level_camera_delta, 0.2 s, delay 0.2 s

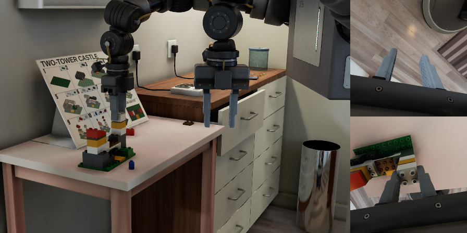R -162 319 1323, 0 100 0, 39 0 92, 30. L 98 244 963, 0 100 0, 100 0 2, 41. Base. Camera 441, 0 24 97, 100 -1 0

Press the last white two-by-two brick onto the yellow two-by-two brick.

R501513500500500500470 L499500500500500500500
